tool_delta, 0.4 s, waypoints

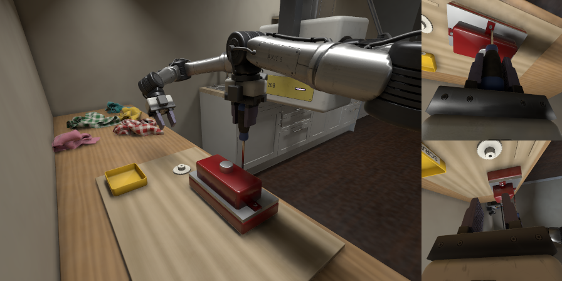R -169 253 752, 38 74 -55, 82 0 57, 34. L 82 178 543, 0 100 0, 68 0 -74, 29. Base. Camera 427, -1 40 92, 100 3 0

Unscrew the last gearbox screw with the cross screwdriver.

R500500500500500500500 L499543494500500594471 B500500500
